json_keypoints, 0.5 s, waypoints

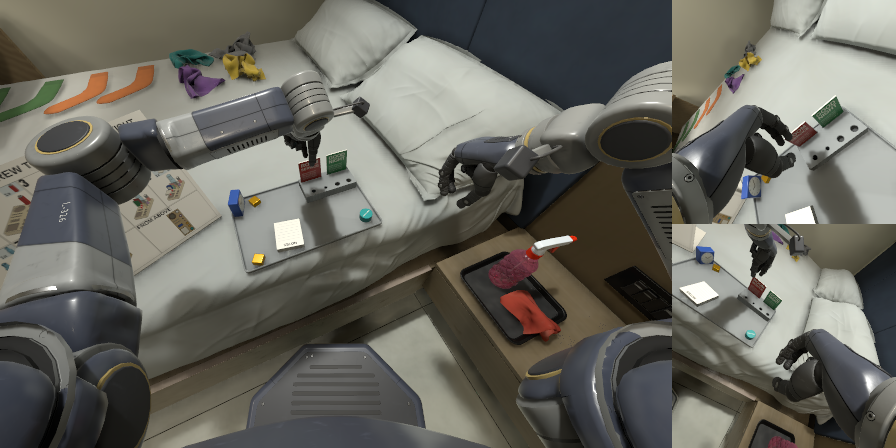R 402 -216 427, 0 0 -100, 91 42 0, 19, tips 15 30 124, 24 64 126, 6 64 126, -10 40 66, -22 39 59. L 597 64 354, 4 2 -100, -96 -28 -4, 19, tips 15 -30 124, 24 -64 125, 6 -64 125, -10 -40 66, -21 -39 60. Base. Head 0 54. Camera 106 -1 754, 58 0 -82, 0 -100 0
{"right": {"points": [402.7, -216.6, 547.0, 384.6, -224.6, 427.0, 420.4, -208.2, 427.0], "thumb": [14.9, 29.7, 124.2], "index": [23.6, 64.0, 125.5], "middle": [5.8, 64.2, 125.8], "ring": [-9.6, 39.8, 65.9], "little": [-21.7, 39.0, 59.2]}, "left": {"points": [592.2, 61.3, 473.5, 578.5, 58.4, 352.7, 615.5, 69.0, 354.4], "thumb": [15.3, -30.1, 124.0], "index": [24.0, -63.7, 125.5], "middle": [6.0, -63.5, 125.3], "ring": [-9.6, -40.3, 66.2], "little": [-20.9, -39.4, 59.7]}, "base": [0.0, 0.0, 0.000], "head": [-0.001, 0.950]}

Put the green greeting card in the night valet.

{"right": {"points": [402.6, -216.6, 547.1, 384.6, -224.6, 427.2, 420.0, -208.4, 427.1], "thumb": [15.1, 30.0, 125.0], "index": [24.2, 63.9, 125.9], "middle": [5.8, 64.1, 125.8], "ring": [-9.7, 39.9, 65.7], "little": [-21.6, 39.0, 59.2]}, "left": {"points": [677.8, -5.9, 440.8, 667.8, -10.1, 319.8, 703.0, 5.0, 322.4], "thumb": [15.4, -30.4, 124.0], "index": [24.0, -63.8, 125.5], "middle": [6.0, -64.1, 125.2], "little": [-20.7, -39.5, 59.9]}, "base": [0.1, 0.0, 0.000]}
